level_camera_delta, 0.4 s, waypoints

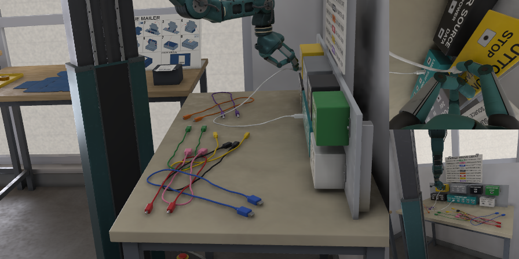R 309 389 1673, 66 75 -10, 74 -66 -11, 21, tips 0 29 105, 12 7 149, -11 6 149. Base. Camera 554, -2 33 94, 100 7 0

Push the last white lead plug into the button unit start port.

R504501499500500500517t500500501i512507497m488506497 B500500500
